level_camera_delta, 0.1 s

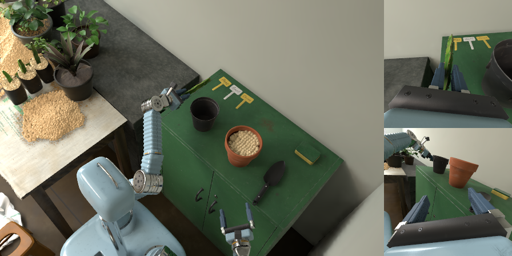R 223 1369 530, -8 7 99, 90 -42 10, 94. L 23 1354 1087, 62 43 65, 62 23 -75, 20. Camera 2332, 3 83 55, 100 -4 0

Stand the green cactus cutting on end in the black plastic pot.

R500500500500500500500 L497473485519519518480
